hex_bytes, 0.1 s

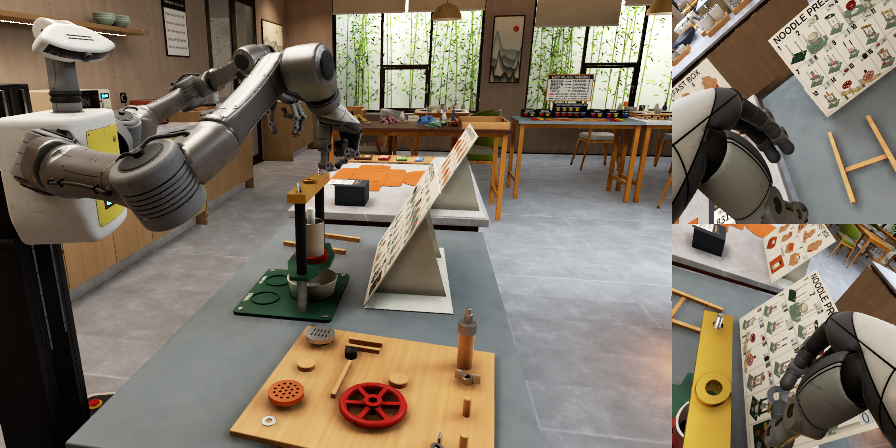R -5 188 1015, -7 99 8, 63 -2 77, 3, tips 17 37 123, 19 66 124, 7 47 74, -11 44 66. L -157 160 1516, 0 100 0, -98 0 21, 49, tips 13 -18 134, 25 -83 136, 7 -84 135, -11 -43 71. Base. Camera 492, 0 29 96, 100 1 0

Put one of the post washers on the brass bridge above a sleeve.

85C83C7F27F680780EFFF800800800800800800800800800800800800800800800800800800888800800800800800800800800800800800800800800800
